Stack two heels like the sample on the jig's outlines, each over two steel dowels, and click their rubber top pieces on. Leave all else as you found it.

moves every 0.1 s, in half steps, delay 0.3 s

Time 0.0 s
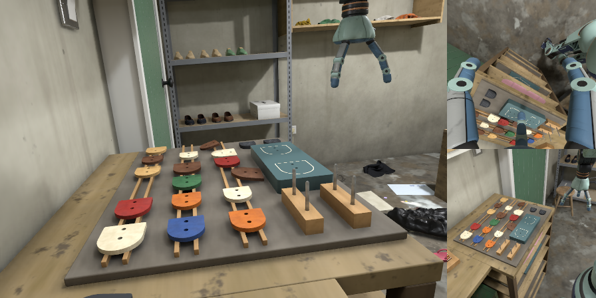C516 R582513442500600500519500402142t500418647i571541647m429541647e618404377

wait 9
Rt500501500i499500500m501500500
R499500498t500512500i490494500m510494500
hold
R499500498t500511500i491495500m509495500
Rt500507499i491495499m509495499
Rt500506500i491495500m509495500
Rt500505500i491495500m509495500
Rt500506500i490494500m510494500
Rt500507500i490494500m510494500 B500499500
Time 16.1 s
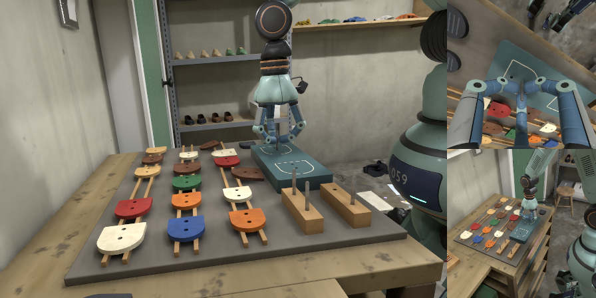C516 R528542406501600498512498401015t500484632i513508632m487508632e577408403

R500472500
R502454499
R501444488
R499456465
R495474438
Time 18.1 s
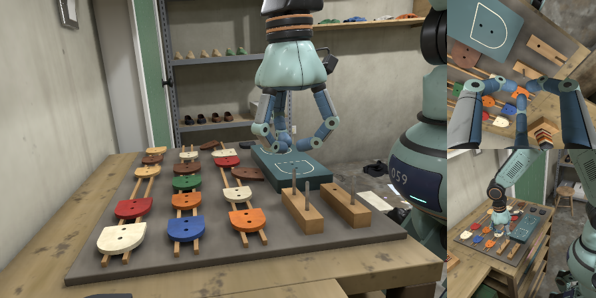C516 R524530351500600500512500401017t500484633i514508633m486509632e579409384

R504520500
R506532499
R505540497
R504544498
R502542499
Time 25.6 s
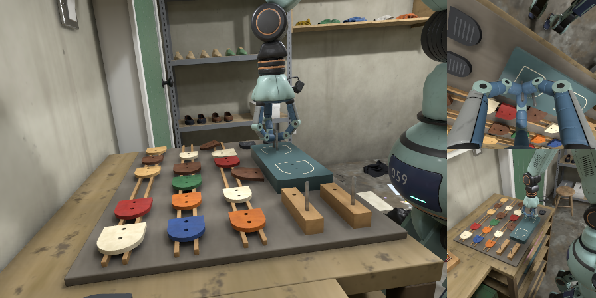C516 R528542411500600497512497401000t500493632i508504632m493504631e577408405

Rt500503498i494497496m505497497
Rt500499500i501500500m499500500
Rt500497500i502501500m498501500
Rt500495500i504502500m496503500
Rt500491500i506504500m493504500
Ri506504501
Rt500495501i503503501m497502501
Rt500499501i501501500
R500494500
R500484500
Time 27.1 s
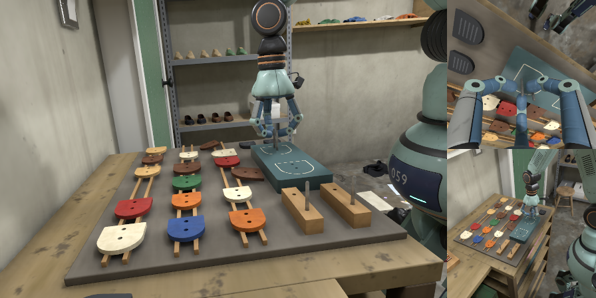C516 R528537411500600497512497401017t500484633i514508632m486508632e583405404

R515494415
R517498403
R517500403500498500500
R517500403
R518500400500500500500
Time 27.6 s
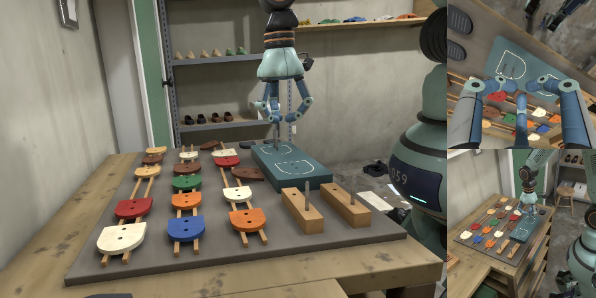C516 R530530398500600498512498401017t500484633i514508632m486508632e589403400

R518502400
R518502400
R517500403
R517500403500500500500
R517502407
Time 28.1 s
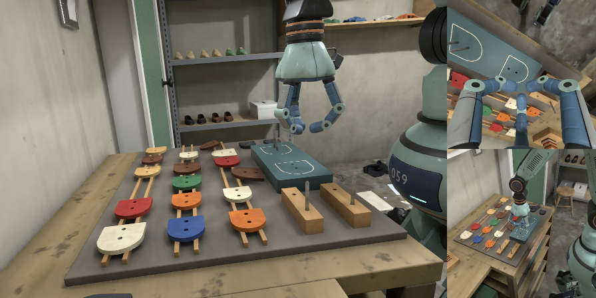C516 R536530369500600500513500401017t500484633i514508632m486508632e590403392

R515502417
R511502439
R506504462
R502502481
hold
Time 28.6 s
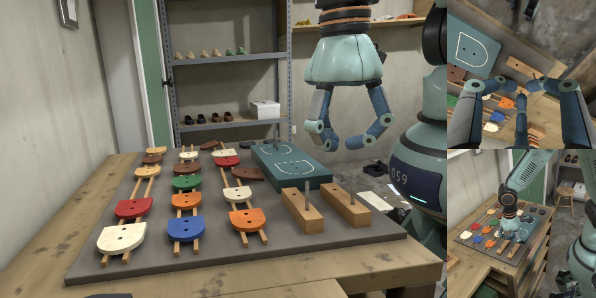C516 R541530344500600501513501401017t500484633i514508632m486508632e587405384

hold
hold
hold
R502510499
R504520500
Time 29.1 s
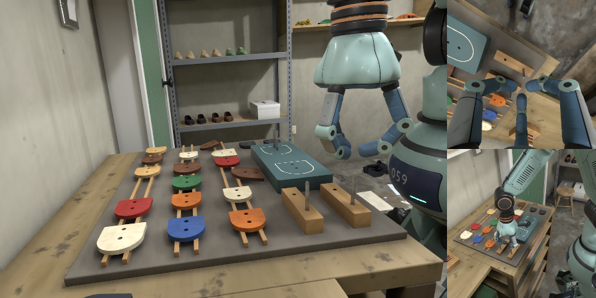C516 R542530341500600500513500401017t500484633i514508632m486508632e587406383

R506532499
R508540498
R504544498
R502540499
R500530500
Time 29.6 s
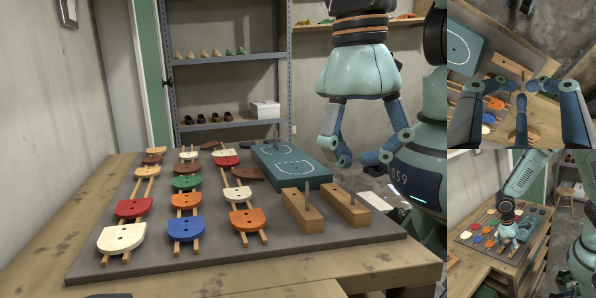C516 R543534341500600500513500401017t500484633i514508632m486508632e585407381

R500518500
R500510500
hold
hold
hold
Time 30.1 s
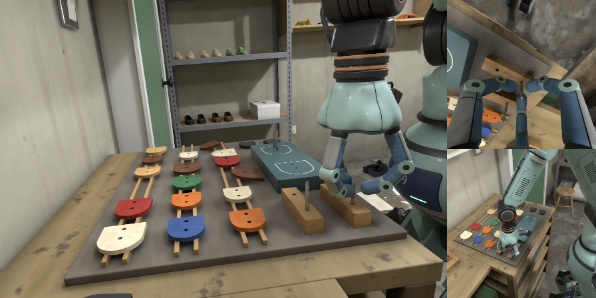C516 R543544340500600500513500401017t500484633i514508632m486508632e580411377

Rt500505500i496498500m504497500
hold
Rt500505500i496498500
Rt500505500i496498500m504498500
Rt500505500i496498500m504498500
Rt500505500i496497500m504498500
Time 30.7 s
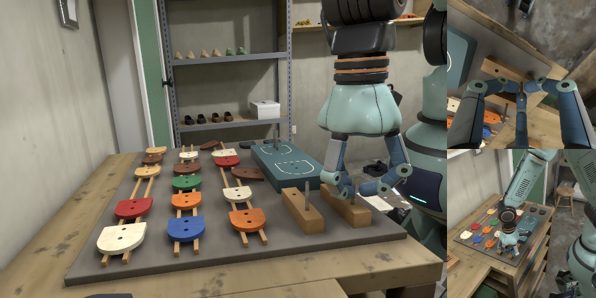C516 R543544340500600500513500401008t500488633i511506632m489506632e580411377

Rt500503500i496497500m504497500
Rt500504497i495497496m505497496
Rt500508493i489494490m511494490
Rt500511490i485491485m515492485
Ri486492487
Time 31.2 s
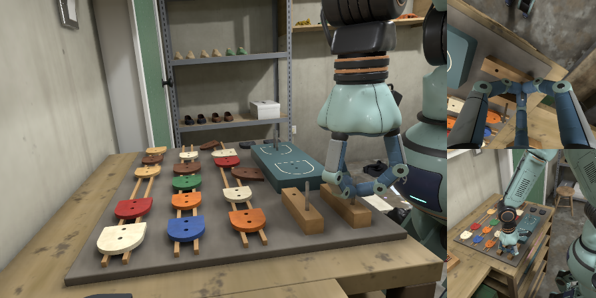C516 R543544340500600500513500401001t500493634i508505634m492504634e580411377

hold
Rt500510492
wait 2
R500490500
R500478500
R500466500
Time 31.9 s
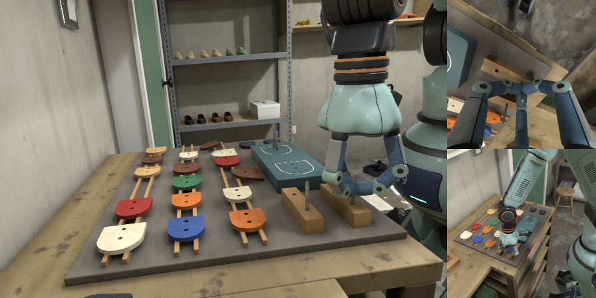C516 R543544340500600500513500401000t500494632i507504632m493504632e580411377

R499458503
R497450512
R493450528
R485466552
R477484576
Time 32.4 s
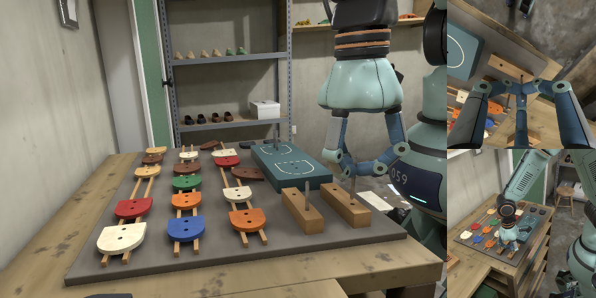C516 R543534341500600500513500401000t500494632i507504632m493504632e586407382

R472496589
R470500594
R474504588
R478506575
R484512550
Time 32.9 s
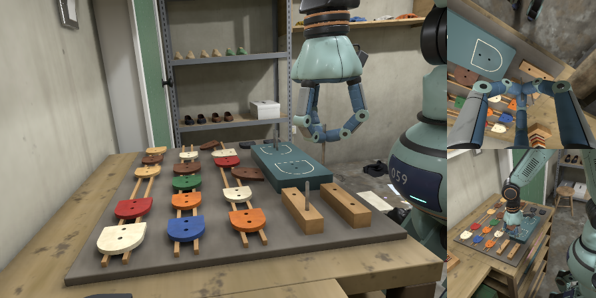C516 R536529362500600499513499401000t500494632i507504632m493504632e589403391

R492516526
R498512510
hold
hold
hold
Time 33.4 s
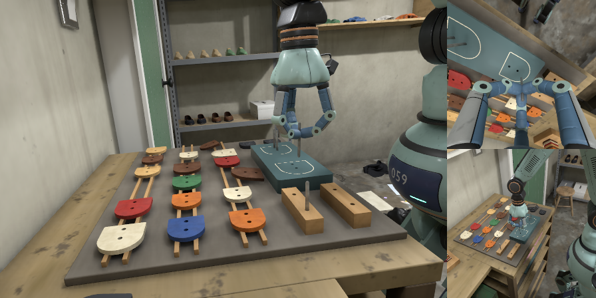C516 R533532374500600499513499401000t500494632i507504632m493504632e587404394

R498502501
R499506503
R497508504
R498510505497500499500
R498510505i486493488
R500508504497500499500
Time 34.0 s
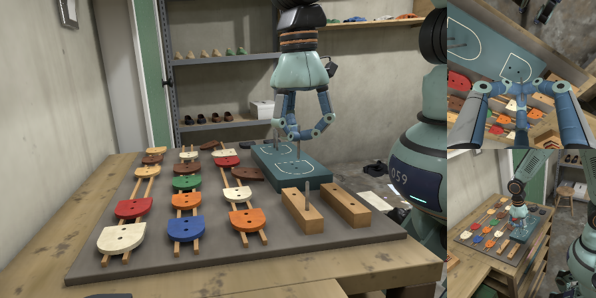C516 R533533374500600500513500401000t500494632i507504632m493504632e586404394

R500508504
R498510505497500499500
R498510505
R498510505
R499510503
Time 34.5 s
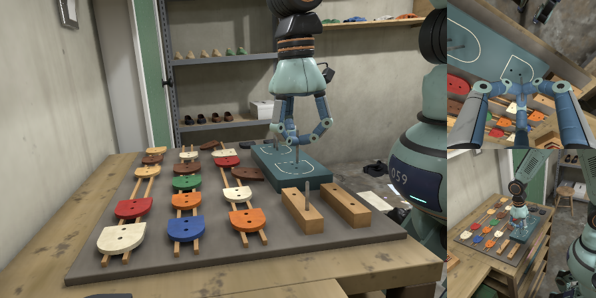C516 R532536375501600498513497401000t500494632i507504632m493504632e585405394

R501510502
R500510500
R500510500
R500512500
R500514500499500498500
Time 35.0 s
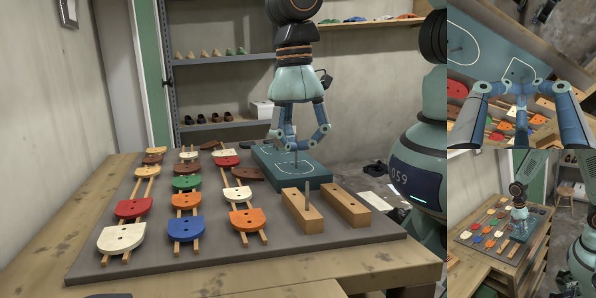C516 R532539376501600497513497401000t500494632i507504632m493504632e582406393

R500514500
R500516500
R502516499
R502516499
R500514500
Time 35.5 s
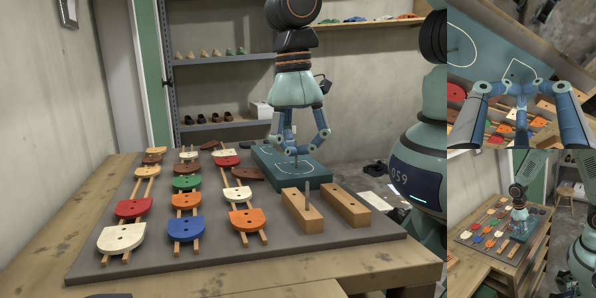C516 R532541376502600496512496401000t500494632i507504631m493504631e580407393

hold
hold
R500500500
hold
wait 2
Rt500508494i487495490m513493490
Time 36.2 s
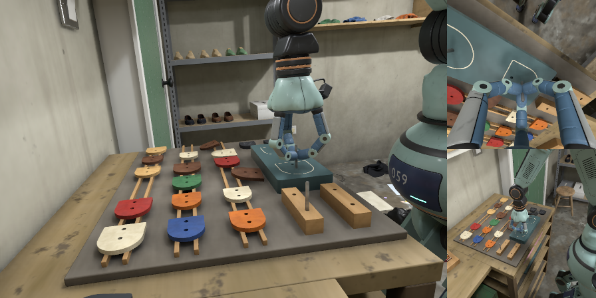C516 R532542376502600496513496401000t500493632i508505632m493504632e578408393

Rt500503497i494498496m506497496
Rt500499500i501500500m499500500
Rt500497500i502501500m498501500
Rt500495500i504502500m496503500
Rt500491500i507504500m493504500
Ri507504501
Rt500495501i503502501m497502501
hold
R500494500
R500484500
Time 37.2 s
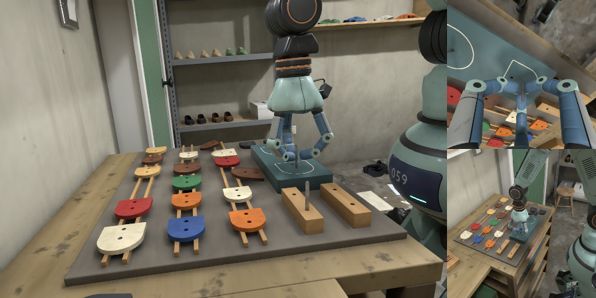C516 R532543376502600496513496401015t500485632i514508632m486508632e578408393

R500464500
R502446499
R499450485
R494462465501500502500
R486480440503500501500
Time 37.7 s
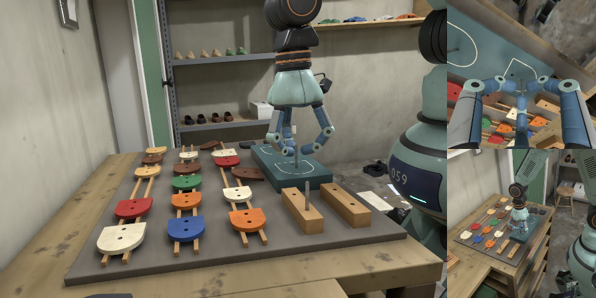C516 R532538376502600496513496401017t500483633i514508632m486509632e582406394

R482492417503500501500
R483498406
R482500404503500501500
R482500409
R484500417
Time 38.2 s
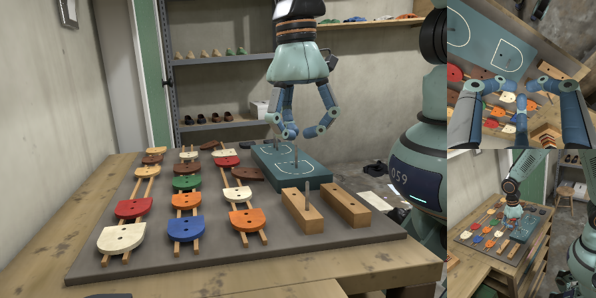C516 R529530361501600498513498401017t500483633i514508632m486509632e584406389

R488502439
R493504463
R496502482
R499500494
R500500500501500502500
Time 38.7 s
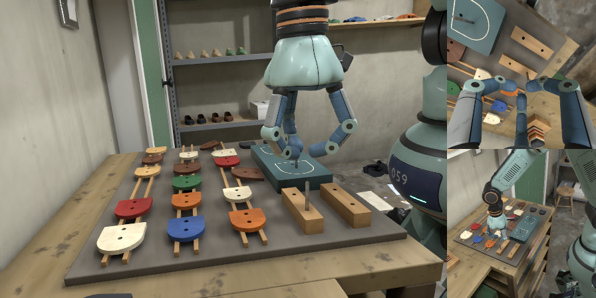C516 R526530340500600500513500401017t500483633i514508632m486509632e578411380

hold
hold
R502510499
R504520500
R508532498
